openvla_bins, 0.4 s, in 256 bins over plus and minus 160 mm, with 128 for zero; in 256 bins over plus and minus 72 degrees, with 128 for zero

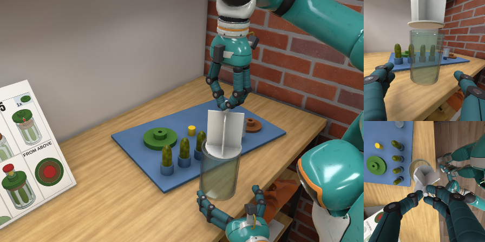R 93 -42 690, -2 85 53, 71 38 -59, 1, tips 0 -10 146, 12 11 147, -12 5 145. L 113 176 761, -22 -49 84, 98 -11 19, 122, tips 0 70 145, 12 -69 147, -12 -69 147. Base. Camera 609, 2 -85 -53

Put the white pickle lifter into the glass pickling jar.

129 125 135 127 128 129 0 128 128 128 128 128 128 128 128 128 128 128 128 128 128 128 246 128 128 128 128 128 128 128 128 128 128 128 128
